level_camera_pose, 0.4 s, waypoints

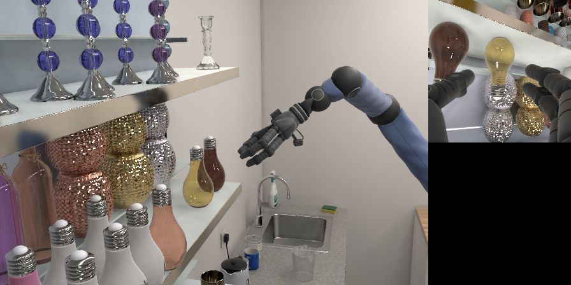R 86 325 1268, -81 58 -8, 10 0 -100, 74, tips 0 -49 177, 15 47 178, -15 47 178. Camera 480, -1 22 97, 100 4 0
R522581567419558492510500400074t500500500i500500500m500500500

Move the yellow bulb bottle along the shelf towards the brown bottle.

done
